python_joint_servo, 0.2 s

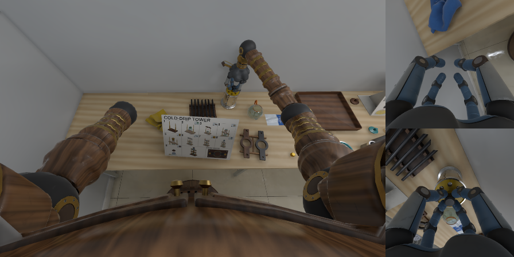R joints 36 52 -64 70 45 -96 101, 795 -294 177, 0 0 -100, 20 -98 0, 22, tips 0 -21 178, 21 0 178, 0 21 179, -21 0 179. L joints 1 55 124 140 -14 -106 -35, 205 612 212, 37 31 -87, 33 -93 -19, 38, tips 0 29 179, 29 0 179, 0 -29 179, -29 0 179. Torso joints 528. Base. Camera 100 -1 952, 45 -1 -89, -2 -100 0
right.servo_j([0.626, 0.903, -1.112, 1.224, 0.786, -1.681, 1.762])
right.gripper.move(0.022)
right.move_thumb(0.000, -0.021, 0.178)
right.move_index(0.021, 0.000, 0.178)
right.move_middle(0.000, 0.021, 0.179)
right.move_ring(-0.021, 0.000, 0.179)
left.servo_j([0.017, 0.954, 2.160, 2.440, -0.251, -1.855, -0.609])
left.gripper.move(0.038)
left.move_thumb(0.000, 0.029, 0.179)
left.move_index(0.029, 0.000, 0.179)
left.move_middle(0.000, -0.029, 0.179)
left.move_ring(-0.029, 0.000, 0.179)
torso.move(0.528)
base.move(0.000, 0.000, 0.000)

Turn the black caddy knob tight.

right.servo_j([0.625, 0.903, -1.112, 1.222, 0.787, -1.679, 1.759])
right.gripper.move(0.023)
right.move_thumb(0.000, -0.022, 0.177)
right.move_index(0.023, 0.000, 0.178)
right.move_middle(0.000, 0.021, 0.178)
right.move_ring(-0.021, 0.000, 0.178)
